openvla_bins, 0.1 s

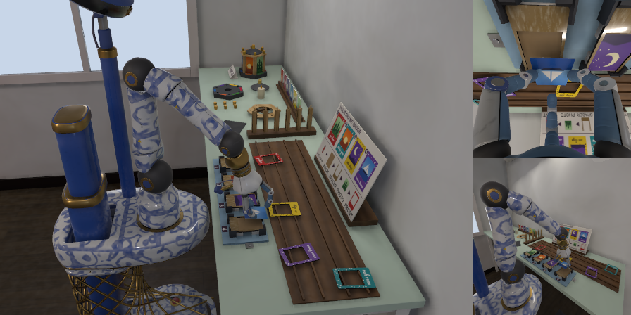R 66 158 1322, 33 78 53, 36 -62 70, 50, tips 0 -34 146, 29 19 147, -26 15 146. Base. Camera 895, 0 -85 -52

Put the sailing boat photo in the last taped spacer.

126 132 126 129 129 130 62 128 128 128 128 128 128 128 128 128 128 128 128
